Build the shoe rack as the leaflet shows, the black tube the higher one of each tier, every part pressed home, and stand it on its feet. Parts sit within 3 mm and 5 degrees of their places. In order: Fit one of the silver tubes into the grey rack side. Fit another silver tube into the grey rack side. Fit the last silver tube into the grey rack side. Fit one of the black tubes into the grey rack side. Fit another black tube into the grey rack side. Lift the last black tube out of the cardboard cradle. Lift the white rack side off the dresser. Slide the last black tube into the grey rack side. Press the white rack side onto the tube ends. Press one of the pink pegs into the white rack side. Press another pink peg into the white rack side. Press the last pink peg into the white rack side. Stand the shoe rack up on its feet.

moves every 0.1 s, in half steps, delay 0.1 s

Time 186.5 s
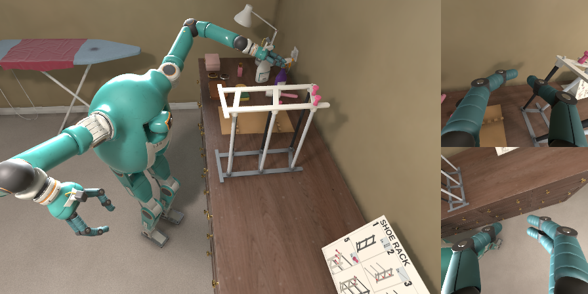C546 R430663343558581505489514402042t500470646i512529646m488529646e348662372 L584668568593529477483478404031t500530646i512497645m488467646e465648618

L494568577496470509500
L503568571494468509500
L511570566494466509500
L516572562494464507500
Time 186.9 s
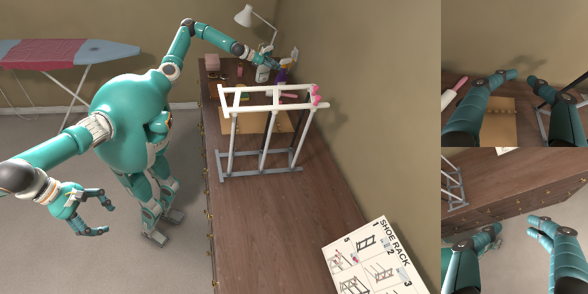C546 R430663343558581505489514402042t500470646i512529646m488529646e348662372 L584683584594535498508474404031t500530646i512497645m488467646e464650619

L521570559495464505500
L524574553497464505500
L527578550501464506500
L530584544504464507500
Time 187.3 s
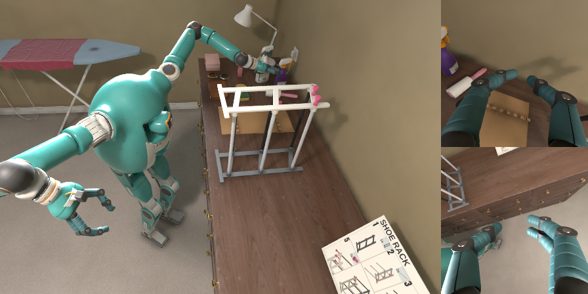C546 R430663343558581505489514402042t500470646i512529646m488529646e348662372 L590699597590539522534472410031t500530646i512497645m488467646e474653616

L533588541507466506500t500501500
L537590536511466505500
L538594530513468505500
L539594524515470506500e590550444
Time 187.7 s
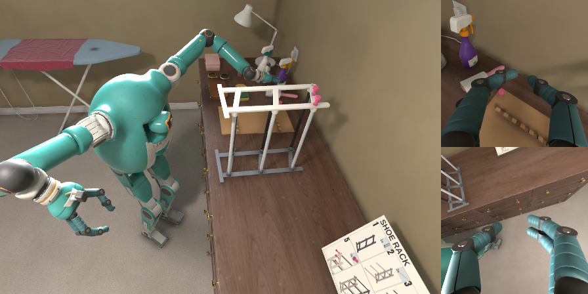C546 R430663343558581505489514402042t500470646i512529646m488529646e348662372 L598719605579540546556480420031t500531646i512497645m488467646e492661608

L538594522517470506500e590562434
L539590518519472507500e582572427
L536592519517472506500
L534578514515476506500
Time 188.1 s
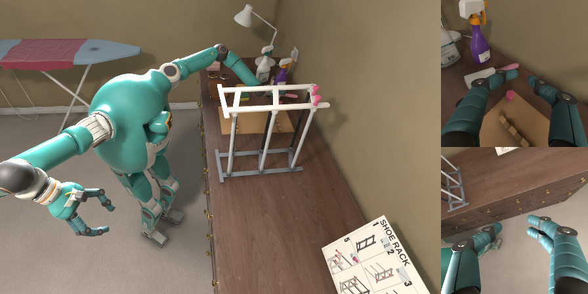C546 R430663343558581505489514402042t500470646i512529646m488529646e348662372 L606738610565535567573493432031t500531646i512497645m488467646e510676592

L528570511513480505500
L522552510510484502500
L515538508506488501500
L507518504503494503500
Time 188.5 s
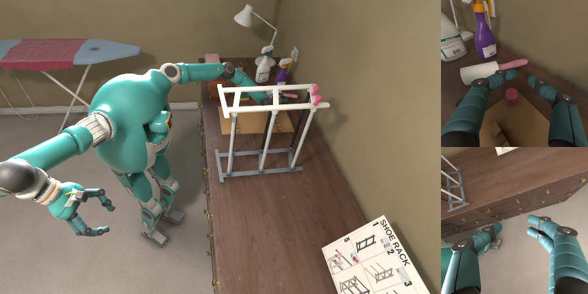C546 R430663343558581505489514402042t500470646i512529646m488529646e348662372 L611750613555531577581499442031t500531646i512497645m488467646e517692578

hold
L502500500500500500500
hold
hold
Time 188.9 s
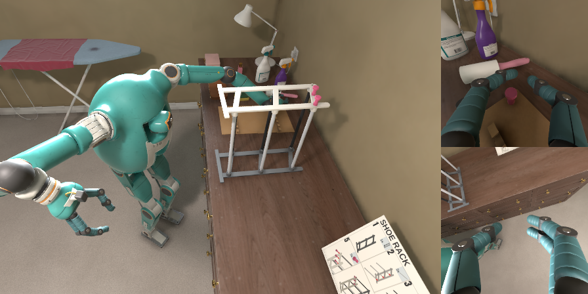C546 R430663343558581505489514402042t500470646i512529646m488529646e348662372 L611751613554531578582500443031t500531646i512497645m488467646e517693577

hold
hold
L498498500
L498496500
hold
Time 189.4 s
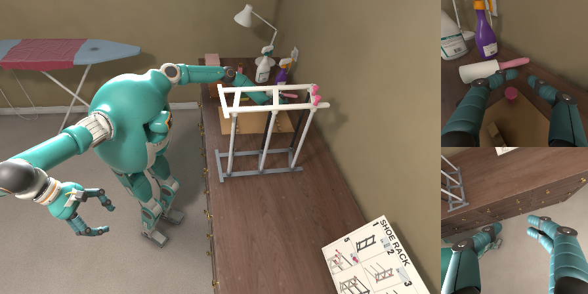C546 R430663343558581505489514402042t500470646i512529646m488529646e348662372 L611751613555531578582500442031t500531646i512497645m488467646e517693577

hold
hold
L500512502
L499524504
L499530504
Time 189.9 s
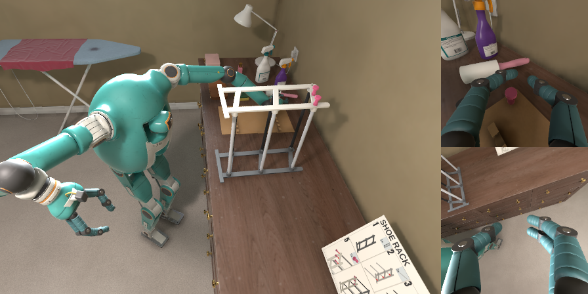C546 R430663343558581505489514402042t500470646i512529646m488529646e348662372 L611752613555531578582500443031t500531646i512497645m488467646e517695576

L500528502500500498500
L498528500
L498528500
L500526500
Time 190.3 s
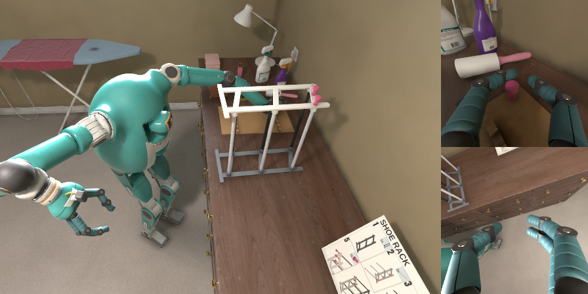C546 R430663343558581505489514402042t500470646i512529646m488529646e348662372 L611758613555530578582500443031t500531646i512497645m488467646e517701573

L500524500
L498514500
hold
hold
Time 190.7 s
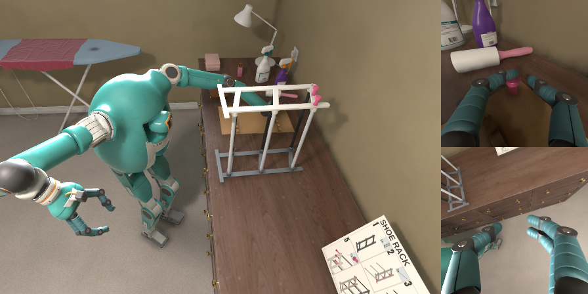C546 R430663343558581505489514402042t500470646i512529646m488529646e348662372 L611762613555530578582500443031t500531646i512498645m488467646e517704571

hold
Lt500491501m500505502
Lm500506501
Lt500491500m500506501
Lt500491499m500508499
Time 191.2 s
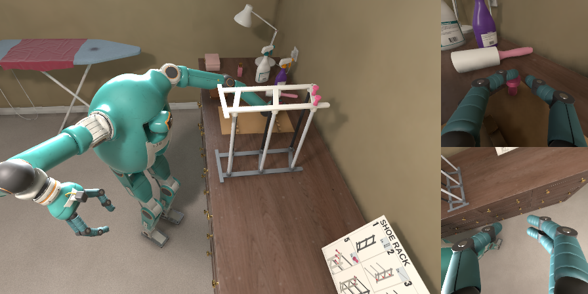C546 R430663343558581505489514402042t500470646i512529646m488529646e348662372 L611762614555530578582500443022t500524646i512498644m488471648e517704571

Lt500493499m500508499
Lm500508499
Lt500496500m500507500
Lt500495499m500507499
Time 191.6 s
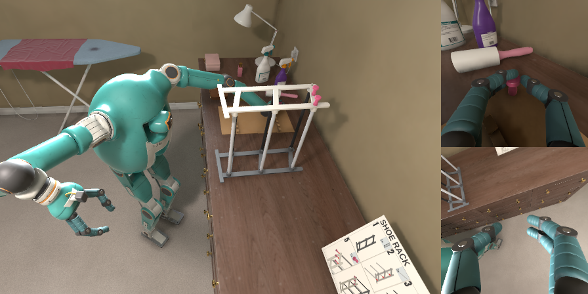C546 R430663343558581505489514402042t500470646i512529646m488529646e348662372 L611762614555530578582500443012t500518646i512498645m488480647e517704571

Lt500494498m500508499
Lt500493498m500508499
Lt500493497
Lt500492497
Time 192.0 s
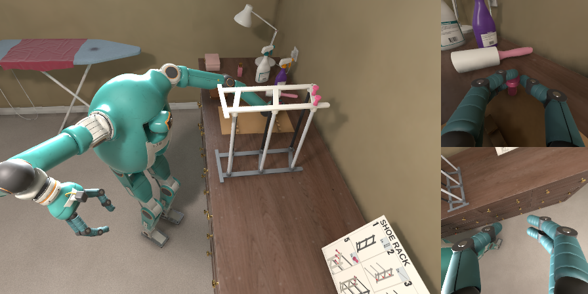C546 R430663343558581505489514402042t500470646i512529646m488529646e348662372 L611762613555530578582500443009t500516646i512497645m488483648e517704571

L500502500
L500486498
L500464498
L504438493498502501500t500501500
